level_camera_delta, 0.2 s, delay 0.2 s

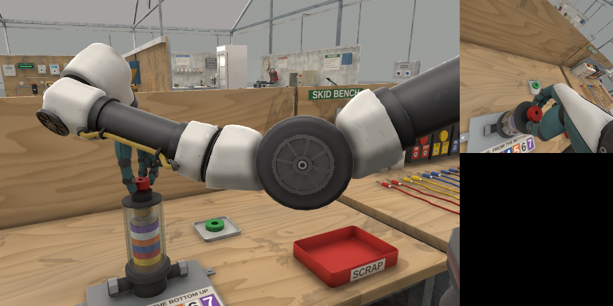R -174 195 564, 0 100 0, 26 0 97, 33, tips 15 23 124, 24 69 125, 6 71 125, -10 40 66, -22 39 59. Base. Camera 413, 0 24 97, 100 1 0

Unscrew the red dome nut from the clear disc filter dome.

R501500501500509500494t500505500i499499500m500497500r500500500l500500500 B500500500
